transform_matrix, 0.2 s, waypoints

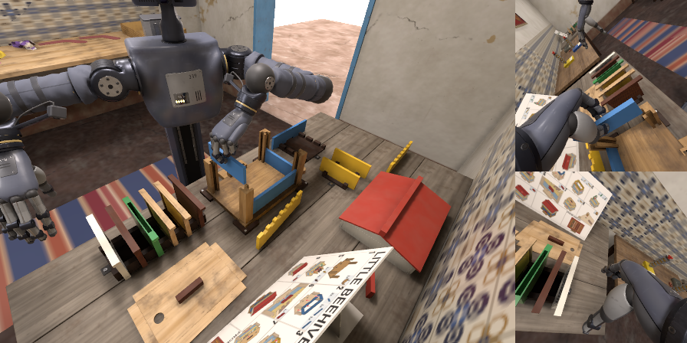R 456 -406 223, 0 0 -100, 100 0 0, 96, tips 15 -12 123, 21 106 124, 4 106 125, -13 107 122, -28 104 102. L 449 -2 223, 0 -2 -100, -26 97 -2, 5, tips 15 -35 124, 23 -55 126, 6 -56 125, -10 -43 56, -22 -42 51. Base. Camera 932 -188 635, -63 38 -67, 49 87 4
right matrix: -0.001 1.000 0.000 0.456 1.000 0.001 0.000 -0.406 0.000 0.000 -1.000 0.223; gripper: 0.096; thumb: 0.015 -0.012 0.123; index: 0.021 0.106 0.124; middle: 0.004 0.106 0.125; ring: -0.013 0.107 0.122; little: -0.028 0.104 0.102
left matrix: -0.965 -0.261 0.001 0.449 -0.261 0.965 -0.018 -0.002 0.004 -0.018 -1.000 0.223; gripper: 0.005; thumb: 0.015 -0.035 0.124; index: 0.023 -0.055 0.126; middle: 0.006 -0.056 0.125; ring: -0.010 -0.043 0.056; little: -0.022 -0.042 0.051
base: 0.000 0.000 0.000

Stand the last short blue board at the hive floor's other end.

right matrix: -0.001 1.000 0.000 0.455 1.000 0.001 0.000 -0.406 0.000 0.000 -1.000 0.223
left matrix: -0.964 -0.267 -0.002 0.449 -0.266 0.963 -0.051 -0.002 0.015 -0.048 -0.999 0.207; gripper: 0.000; thumb: 0.015 -0.047 0.120; index: 0.022 -0.050 0.123; middle: 0.006 -0.051 0.123; ring: -0.011 -0.042 0.056; little: -0.021 -0.041 0.052
